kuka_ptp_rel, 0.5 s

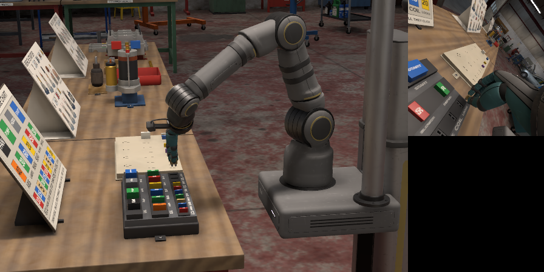R joints -19 11 0 112 -40 75 124, 418 1 70, 0 -6 -100, 3 -100 6, 0, tips 13 33 104, 20 46 105, 5 45 105. Torso joints 444. Base. Camera 534 1672 628, -11 -95 -29, -99 12 -1

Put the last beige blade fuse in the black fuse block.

PTP_REL {A1 -3.02, A2 4.73, A3 1.89, A4 -2.79, A5 1.10, A6 1.12, A7 4.75}
